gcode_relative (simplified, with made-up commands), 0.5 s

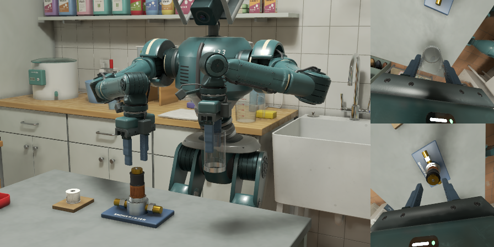R 539 -8 171, 0 0 -100, -98 21 0, 50. L 507 210 227, -1 1 -100, -99 -12 0, 56. Base. Camera 1613 687 528, -87 -44 -20, -45 89 0

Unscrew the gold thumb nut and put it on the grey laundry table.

T1 G91 G1 X-2.7 Y-0.7 Z-22.5 A0.2 B0.1 C0.0 S38.7
T2 G91 G1 X0.0 Y0.0 Z0.0 A0.0 B0.0 C0.0 S45.8
